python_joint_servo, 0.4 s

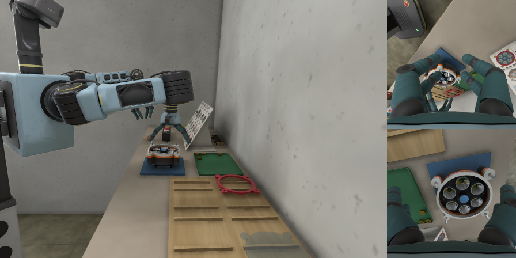R joints 109 50 -109 102 -79 84 107, 481 -217 147, 0 0 -100, -53 85 0, 112, tips 18 -87 119, 19 85 120, -19 85 120, -19 -85 120. L joints 99 19 -88 62 -74 89 39, 571 56 212, -2 -25 -97, 99 -10 0, 36, tips 18 26 130, 19 -26 131, -19 -26 131, -19 26 131. Torso joints 702. Base. Camera -219 -827 422, 80 55 -23, 58 -81 5
right.servo_j([1.907, 0.871, -1.901, 1.779, -1.375, 1.461, 1.874])
right.gripper.move(0.112)
right.move_thumb(0.018, -0.087, 0.119)
right.move_index(0.019, 0.085, 0.120)
right.move_middle(-0.019, 0.085, 0.120)
right.move_ring(-0.019, -0.085, 0.120)
left.servo_j([1.723, 0.333, -1.537, 1.085, -1.283, 1.546, 0.672])
left.gripper.move(0.036)
left.move_thumb(0.018, 0.026, 0.130)
left.move_index(0.019, -0.026, 0.131)
left.move_middle(-0.019, -0.026, 0.131)
left.move_ring(-0.019, 0.026, 0.131)
torso.move(0.702)
base.move(0.000, 0.000, 0.000)

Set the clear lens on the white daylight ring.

right.servo_j([2.000, 1.312, -1.967, 1.940, -1.463, 1.557, 1.951])
right.move_thumb(0.018, -0.090, 0.117)
right.move_index(0.019, 0.089, 0.117)
right.move_middle(-0.019, 0.090, 0.116)
right.move_ring(-0.019, -0.089, 0.117)
left.servo_j([1.720, 0.332, -1.538, 1.084, -1.285, 1.543, 0.671])
left.move_thumb(0.018, 0.026, 0.131)
torso.move(0.704)
